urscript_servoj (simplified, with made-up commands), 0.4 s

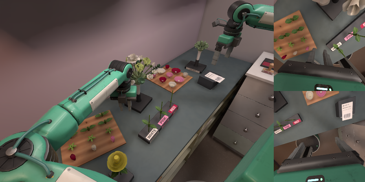R joints 147 66 -123 115 -62 100 -135, 450 -363 335, 0 0 -100, 0 -100 0, 110. L joints 103 34 -97 100 101 -88 24, 582 130 190, -1 -1 -100, -65 -76 1, 27. Torso joints 509. Base. Camera 177 345 687, 62 -43 -65, -59 -80 -3
right: servoj([2.5674, 1.1458, -2.1466, 2.0076, -1.0856, 1.7369, -2.3540])
right: rq_move(0)
left: servoj([1.8029, 0.5987, -1.6945, 1.7385, 1.7703, -1.5389, 0.4202])
left: rq_move(192)
set_torso([0.509])
set_base([0.000, 0.000, 0.0000])

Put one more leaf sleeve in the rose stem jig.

left: servoj([1.7434, 0.5920, -1.6954, 1.5781, 1.7207, -1.5339, -0.0381])
set_base([0.000, 0.000, -0.0003])
